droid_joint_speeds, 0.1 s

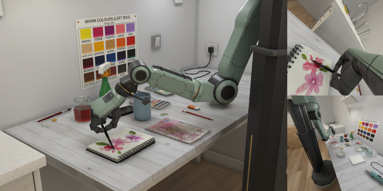R joints -91 16 97 -8 -72 -20, 100 611 62, 33 9 -94, -24 97 0, 0, tips 22 43 128, 25 64 131, 8 53 82, -14 49 73. Torso joints 611. Base. Camera -1018 731 557, 92 -23 -31, -25 -97 -2

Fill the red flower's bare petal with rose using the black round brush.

[0.00, 0.09, -0.13, 0.00, 0.04, 0.01, 1.00, 0.000, 0.000, 0.000, 0.000, 0.000, 0.000, 0.000, 0.000, 0.000, 0.000, 0.000, 0.000, 0.000, 0.000, 0.000, 0.00]
